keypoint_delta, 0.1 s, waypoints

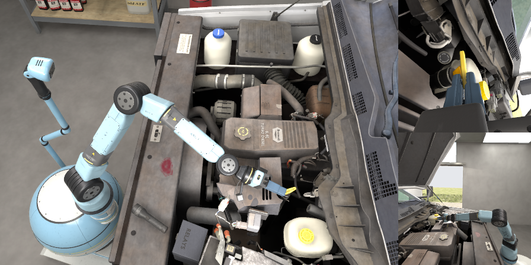R 300 1097 465, 90 22 -38, 9 -94 -33, 7. Camera 2322, 0 83 55, 100 0 0

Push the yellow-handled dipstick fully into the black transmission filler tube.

R501494501498504497498513500
